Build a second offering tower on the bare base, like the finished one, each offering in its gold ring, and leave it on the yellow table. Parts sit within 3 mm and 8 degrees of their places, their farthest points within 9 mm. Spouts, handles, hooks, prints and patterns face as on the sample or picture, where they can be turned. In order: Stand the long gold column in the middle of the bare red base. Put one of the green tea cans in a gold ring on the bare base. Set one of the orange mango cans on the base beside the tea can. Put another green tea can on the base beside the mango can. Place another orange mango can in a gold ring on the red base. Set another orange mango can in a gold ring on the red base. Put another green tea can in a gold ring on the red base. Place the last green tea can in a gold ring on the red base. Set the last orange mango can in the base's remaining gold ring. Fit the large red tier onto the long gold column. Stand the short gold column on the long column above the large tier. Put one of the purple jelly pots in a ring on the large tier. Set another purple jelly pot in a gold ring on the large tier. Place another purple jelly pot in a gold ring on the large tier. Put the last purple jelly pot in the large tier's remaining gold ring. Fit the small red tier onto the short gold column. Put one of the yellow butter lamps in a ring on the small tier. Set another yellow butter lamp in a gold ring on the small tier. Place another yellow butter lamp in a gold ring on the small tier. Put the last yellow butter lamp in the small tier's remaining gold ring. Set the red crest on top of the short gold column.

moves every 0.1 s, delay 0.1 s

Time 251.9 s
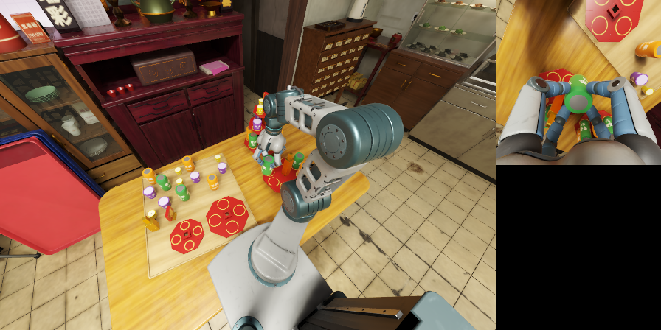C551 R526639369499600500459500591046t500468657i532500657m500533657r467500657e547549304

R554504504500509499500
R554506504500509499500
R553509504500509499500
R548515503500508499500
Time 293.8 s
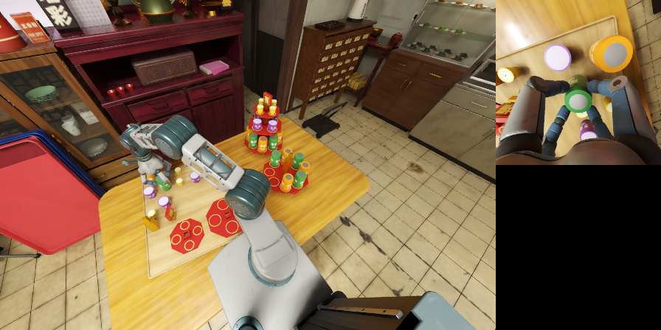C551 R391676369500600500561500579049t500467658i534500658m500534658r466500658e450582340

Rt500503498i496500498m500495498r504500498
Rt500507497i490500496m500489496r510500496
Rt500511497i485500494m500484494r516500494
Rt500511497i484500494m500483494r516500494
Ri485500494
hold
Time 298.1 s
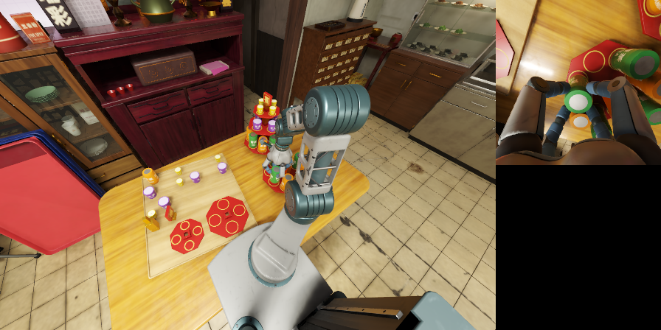C551 R536667376499600500598501517046t500468657i532500657m500533657r467500657e543550325

R499499500m498484494
Rm498484494
Rm498484494
R500501500m498484494
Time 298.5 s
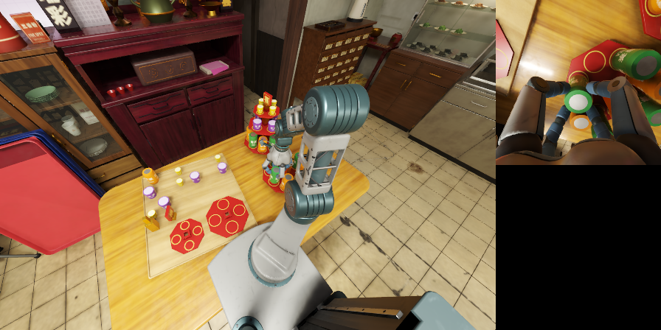C551 R536667375499600500598501518046t500468657i532500657m500533657r467500657e544550325

R500504501500498500500m498484494
R500507501m498484494
R500507501m498484494
R500506499i485499494m498484494r516499494
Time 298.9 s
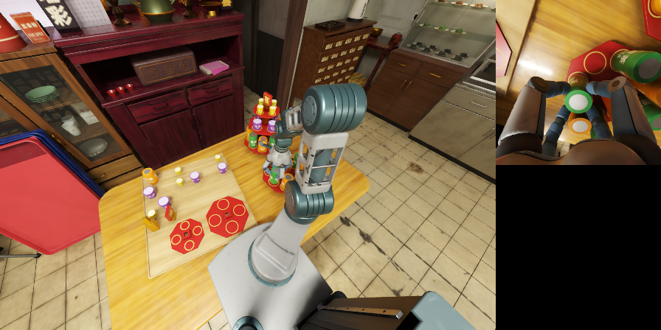C551 R536669376499600500598501519046t500468657i532500657m500533657r467500657e543551327

R500503499i485499494m498484494r516499494
R499502500t500505498i492500497m499492497r508500497
Rt500499500i501500500m500501500r499500500
R500500500t500498500i502500500m500502500r498500500
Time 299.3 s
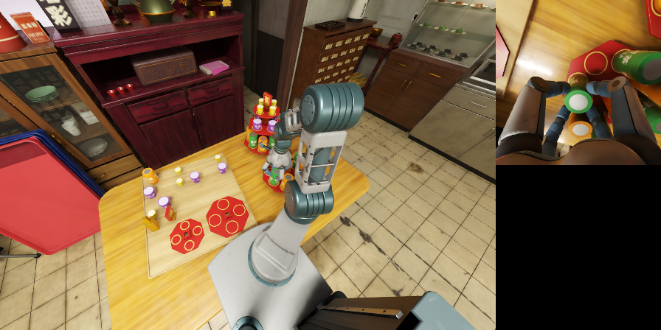C551 R536671376499600500598500519047t500468657i533500657m500533657r467500657e543551328

Rt500496500i504500500m500504500r496500500
Rt500496500r496500500
Rr497500500
Rt500498500i502500500
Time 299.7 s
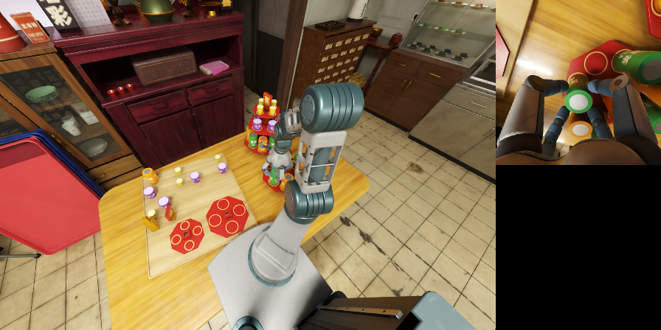C551 R536671376499600500598501519055t500463657i537500657m500537657r463500657e543551329

Rm500501500
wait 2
R500496500
R500490500
R500479500
R500469500500499499500t500496500i504500500m500504500r495500500
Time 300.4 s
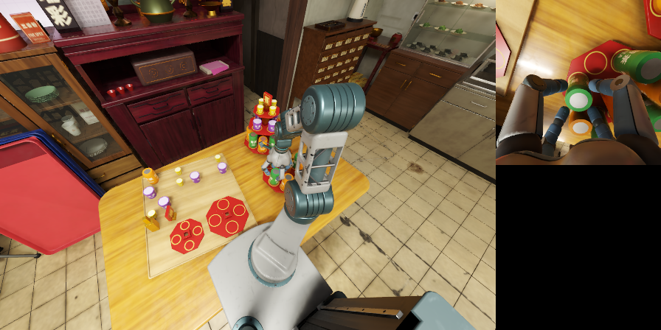C551 R536669376499600500598501519057t500462657i538500657m500538657r462500657e543551327

R499462500500498499500
R495461500500496500500
R482468501500494500500
R468478501500491500500i501500500m500501500
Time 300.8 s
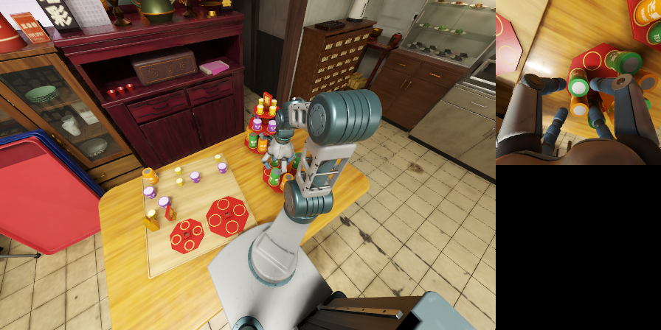C551 R535654376500600501598500522065t500458657i542500657m500542657r458500657e544549316

R454488502500489499500
R446494502500487499500
R442498502501485500500e484500515
R441501501501484500500
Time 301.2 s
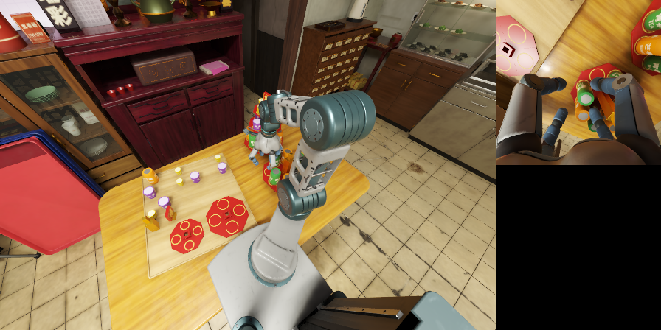C551 R518648376501600501593499537066t500458657i542500658m500542657r457500657e539549316

R443503501501484500500
R442505502501484501500
R442506502501484501500
R443506501502484501500
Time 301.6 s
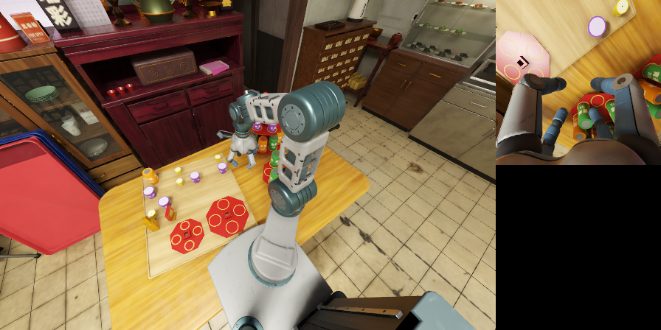C551 R493649377501600503582498557066t500458657i542500658m500542657r457500657e530549323

R442507502502484501500
R443508502501484501500
R444508502501485501500
R443508501502484501500
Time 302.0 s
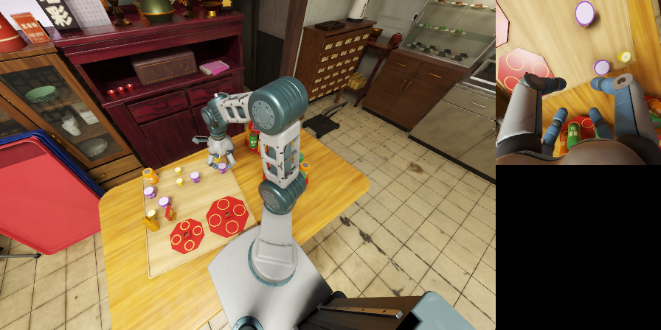C551 R469652377499600504567497575066t500458657i542500658m500542657r457500657e515551331

R443509501502484501500
R443509502501484501500
R443509502501484501500
R443509501502484501500
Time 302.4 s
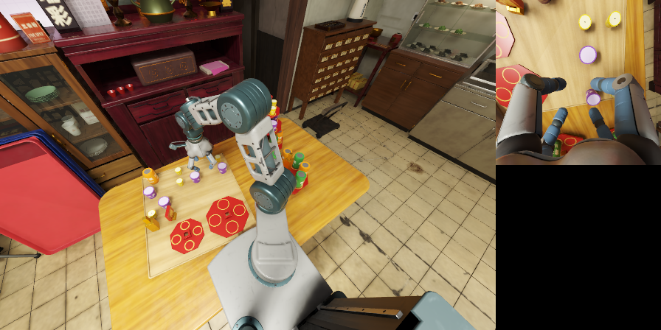C551 R445655378497600506548496588066t500458657i542500658m500542657r457500657e497555336

R443510501502485501500e460519508
R444510502502485502500e461521508
R444510502501484502500e461523507
R443509502501484502500
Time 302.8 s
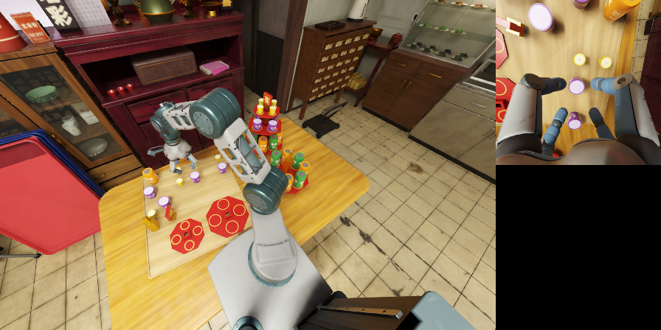C551 R421660378495600506527495596066t500458657i542500658m500542657r457500657e479563340

R443509502501486501500
R444510502502488501500
R444511502501490501500
R445510502501492502500
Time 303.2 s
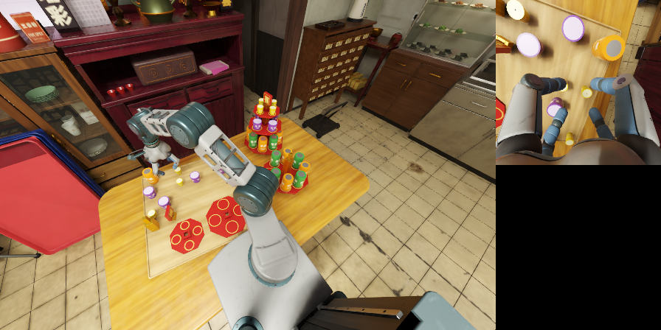C551 R397663379493600506506494600066t500458657i542500658m500542657r457500657e461574342

R450510503501494502500
R457509502
R469508501501499501500
R481505501
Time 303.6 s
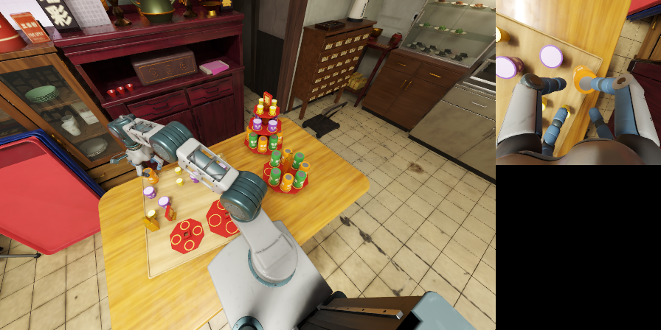C551 R376668379491599506497494600066t500458657i542500658m500542657r457500657e444590341

R493502501
hold
R500500500500500500500
hold
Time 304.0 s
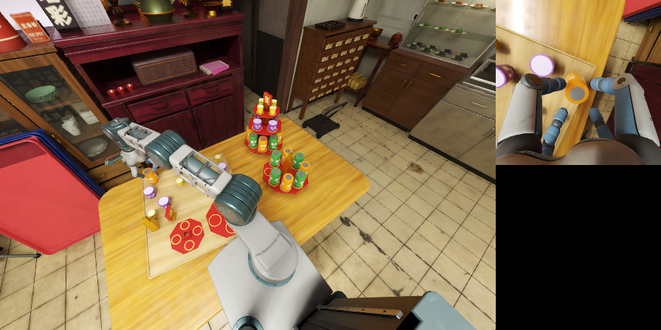C551 R371669379491599506497494600066t500458657i542500658m500542657r457500657e439595340

hold
hold
R500505500500499500500
R500511500500497500500
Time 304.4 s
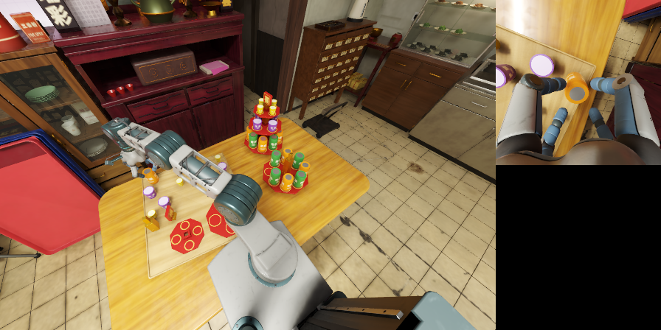C551 R371669379491599506496494600066t500458657i542500658m500542657r457500657e439596340

R500514500
R500514500i499500500m500499500r501500500
R500511500t500504500i494500499m500494499r506500499
R500509500t500500501i499500500m500499500r501500500
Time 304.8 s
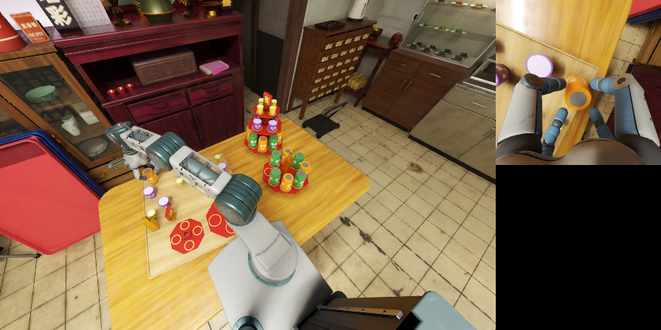C551 R371675379491599506494494600065t500458657i542500658m500542657r458500657e439598341

Rt500504499i494500499m500494499r506500499
Rt500499500i501500500m500501500r499500500
hold
R500500500t500504501i496500501m500496501r503500501
Rt500505500i496500500m500496500
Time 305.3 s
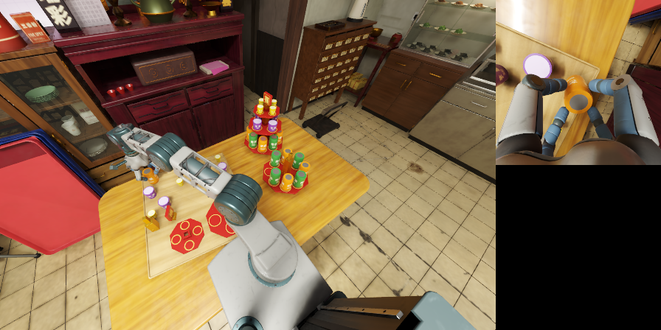C551 R371677379491599506494494600060t500460657i539500657m500539657r460500657e439598341

Rt500505500i496500500m500496500
Rt500506500i495500500m500495500r505500500
Rr506500500
Rt500501500i495500500m500495500r506500500
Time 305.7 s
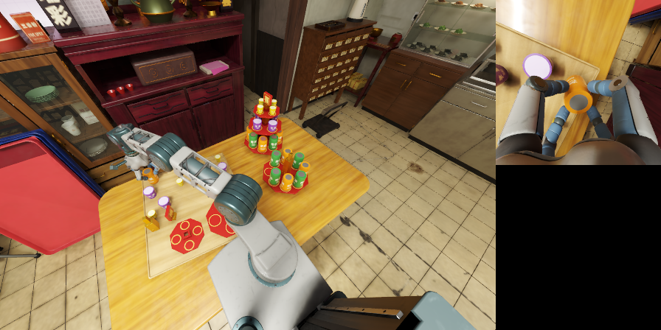C551 R371677379491599506494494600049t500466658i534500658m500534657r465500658e439599341

Rt500504498i496500498m500496498r505500498
Rt500508497i490500496m500490496r510500496
Rt500512496i484500494m500485494r516500494
Rt500511496m500484494r516500494
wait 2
R501495500
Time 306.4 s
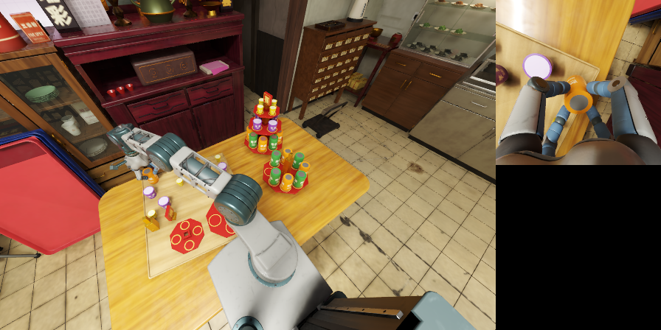C551 R371677379491599506494494600047t500468657i533500657m500533657r467500658e439599341

R503490500
R511483501
R521477502
R535473503500499500500e533464506
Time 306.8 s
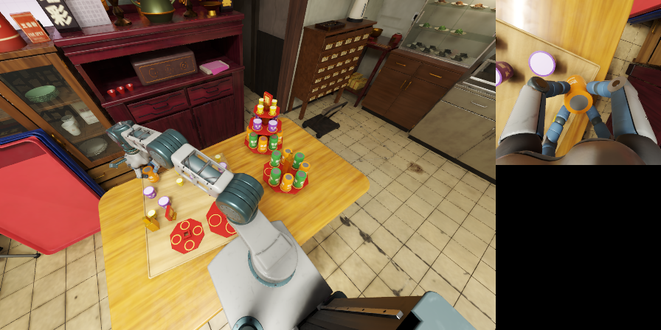C551 R374672380491599506494493600047t500468657i533500657m500533657r467500658e441595341

R546474503500498500500
R553478504500497500500
R555482504500497500500
R555484503499496499500
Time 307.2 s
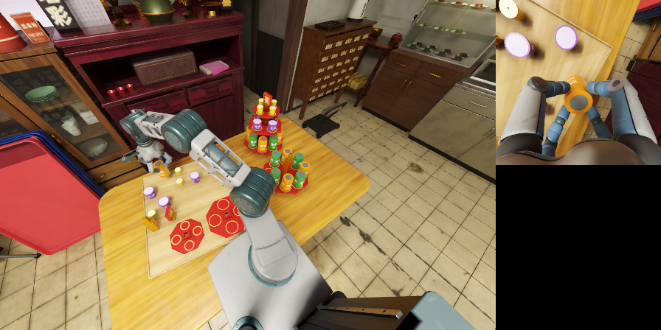C551 R393663381490599507491492599047t500468657i533500657m500533657r467500658e457579343

R556486504499494499500
R556487504499493499500
R557488504499493499500
R557489504499493500500
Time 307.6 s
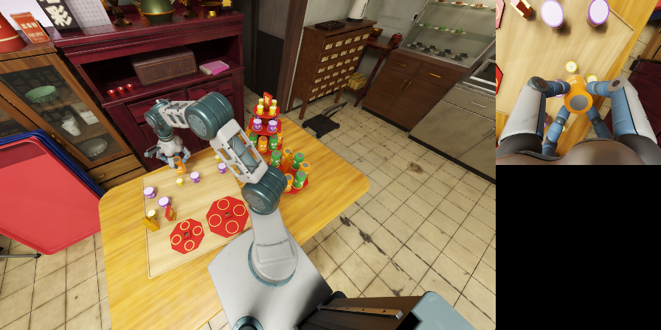C551 R416657383490599505482493598047t500468657i533500657m500533657r467500658e476567343

R557491504500493500500
R557491505500494499500
R556491504499494499500
R556492504499493499500e543491494
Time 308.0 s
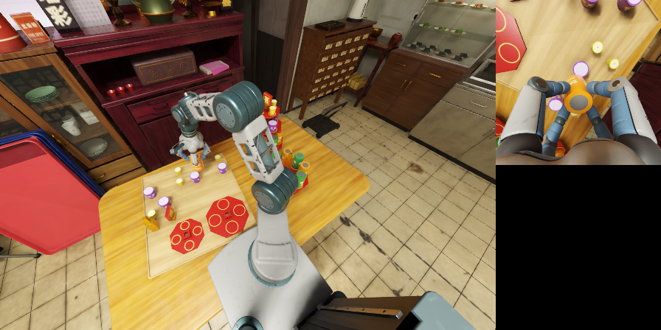C551 R440654385489599505473493596047t500468657i533500657m500533657r467500658e496559341

R557493504500493499500
R558493504500493500500
R556493504499493500500
R557493505499493499500
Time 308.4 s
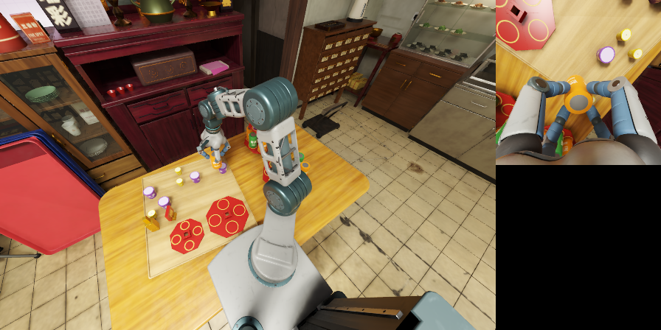C551 R464651387489599504463492593047t500468657i533500657m500533657r467500658e514555337

R557494505499494499500
R557494504500494499500
R557495504500493500500
R557496504500493500500
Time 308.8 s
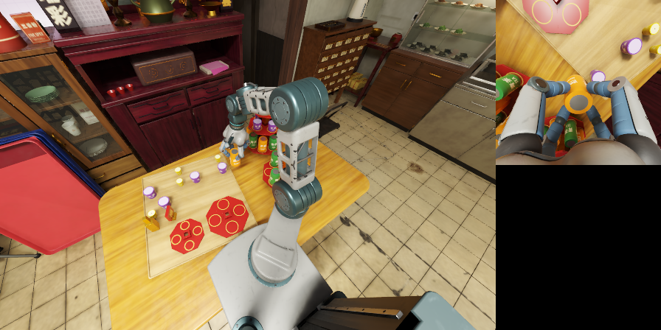C551 R491648389489599502453493588047t500468657i533500657m500533657r467500658e531552332

R558498504500494499500
R557498504500494499500
R556500504499493500500
R554504504499494500500
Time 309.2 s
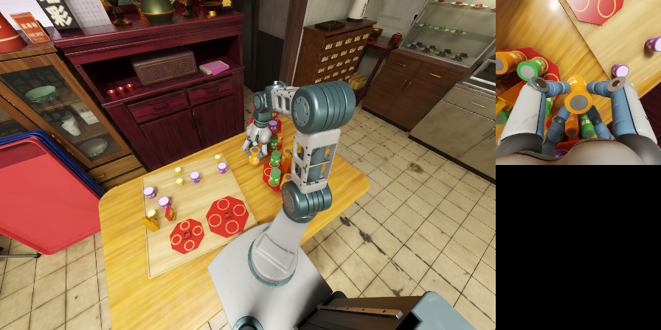C551 R512648390489599501446493584047t500468657i533500657m500533657r467500658e539551329

R549510504500495499500
R535517502501496499500
R520524501500497499500
R508532501500498500500e505508516
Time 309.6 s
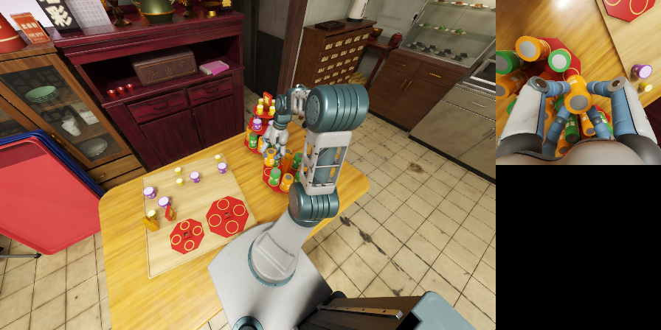C551 R530653392489599500440493579047t500468657i533500657m500533657r467500658e546552330

R502535501500498500500e502510518
R500528499
R499517499
R499507500
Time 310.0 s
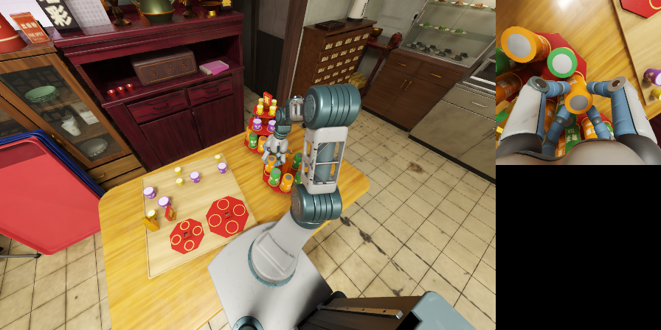C551 R531666392489599499438493578047t500468657i533500657m500533657r467500658e547556337

hold
R500500500
hold
hold
R500502500
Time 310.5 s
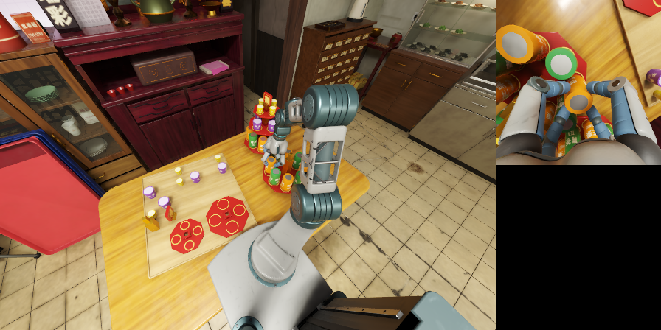C551 R531667392489599499438493578047t500468657i533500657m500533657r467500658e547556338

R500506500
R500507500
R500506499
R500505499
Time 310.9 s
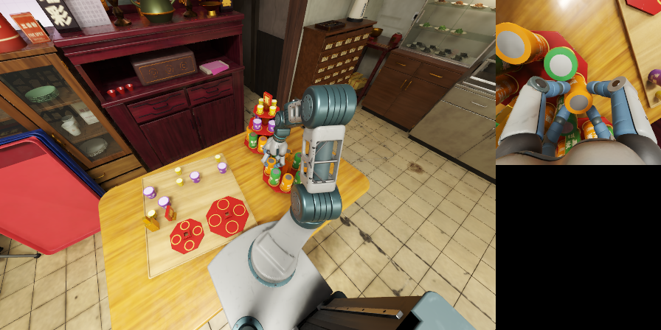C551 R531670392489599499438493578047t500468657i533500657m500533657r467500658e547557339

R500504500t500507498i489501496m500488496r512501496
Rt500502499i496500499m500496499r504500499
Rt500499500i501500500m500501500r499500500
Rt500497500i503500500m500503500r497500500
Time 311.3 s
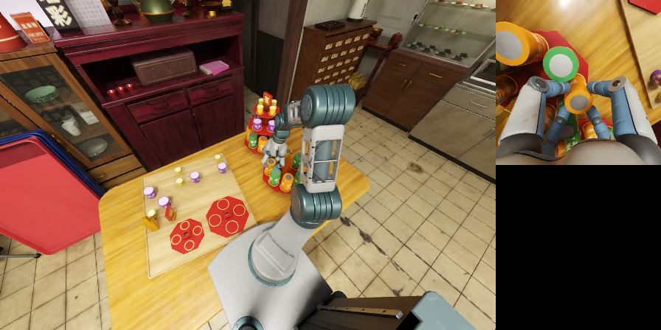C551 R531671392489599500438493578048t500467657i534500657m500534657r466500658e547557340

Rt500498500i502500500
hold
hold
Rm500499500
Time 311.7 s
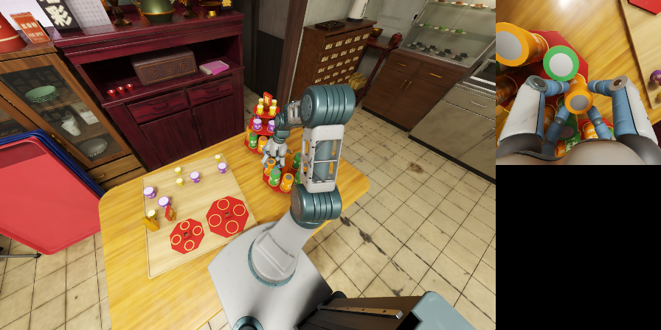C551 R531671392489599500438493578052t500465657i536500657m500536657r465500658e547557340

hold
hold
R500495500
R500489500
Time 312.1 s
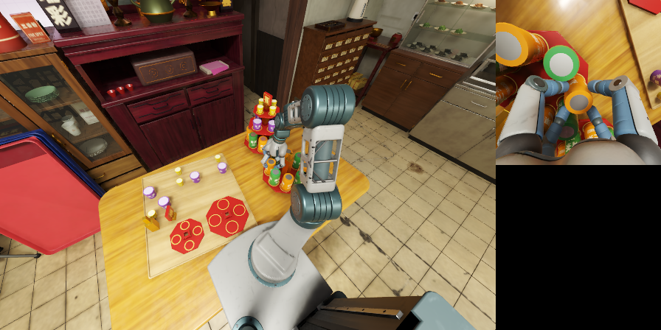C551 R531671392489599499438493578052t500465657i536500657m500535657r464500658e547557340

R500479500
R500470500r501500500
R499461499500501499500t500503499i495500498m500495498r506500498
R497459496500502499500t500503500i497500500m500497500r503500500
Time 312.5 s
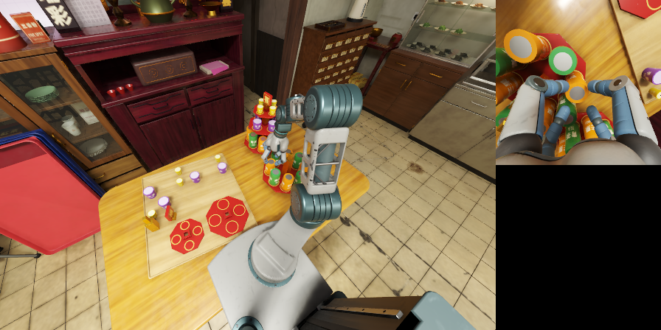C551 R531661392489599500438493578052t500465657i536500657m500535657r464500658e547555335

R489467489500503499500t500503499i495500499m500495499r505500499
R480480479500503498500t500506498i490500497m500491497r510500497
R470494468499504498500t500501500i498500500m500499500r502500500
R464504461499504498500t500504499i495500498m500495498r506500498
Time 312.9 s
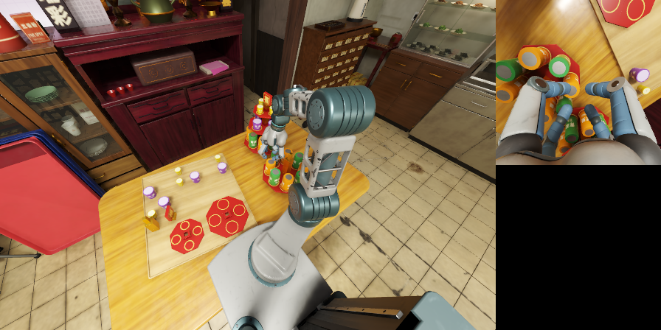C551 R525649385491600501441494581039t500470656i528500655m500528655r472500656e546551324

R462511459499504498500t500497502i505500502m500505502r494500502
R463516459499504498500i505500502
R463519459499505498500e496499493
R463520459499504499500e497500499
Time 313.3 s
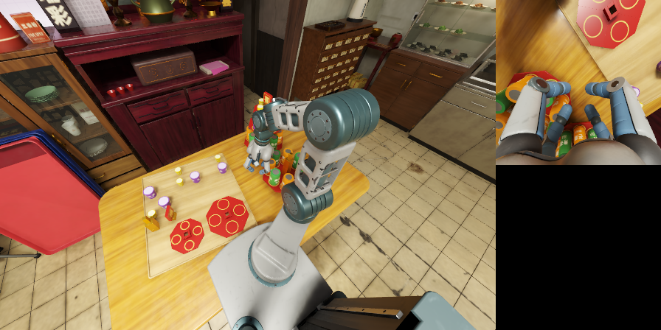C551 R510654368495600501447497584044t500468658i531500657m500531657r469500657e543549316

R464521459499504499500e493501504
R464522460499504499500e486502507
R464524461499505498500e479503509
R465525461499505499500e473507507
